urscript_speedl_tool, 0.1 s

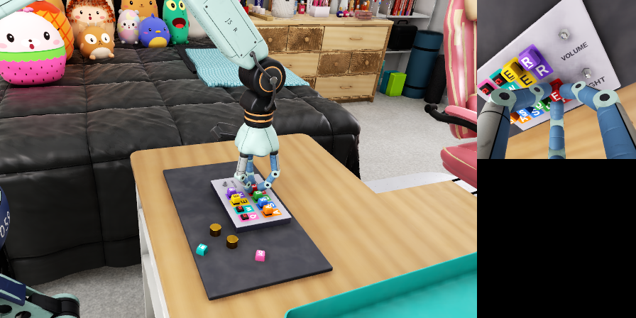R 66 468 723, 2 100 -4, 69 1 72, 13, tips 0 -15 146, 11 7 145, -13 8 146. Base. Camera 517, 3 49 87, 100 -7 0

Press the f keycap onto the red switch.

speedl(in_tool([0.000, 0.000, 0.000, 0.00, 0.00, 0.00]), a=5)
rq_move(254)
set_thumb([0.000, -0.031, 0.012])
set_index([0.030, 0.013, 0.016])
set_middle([-0.035, 0.012, 0.027])
set_base([0.000, 0.000, 0.00])
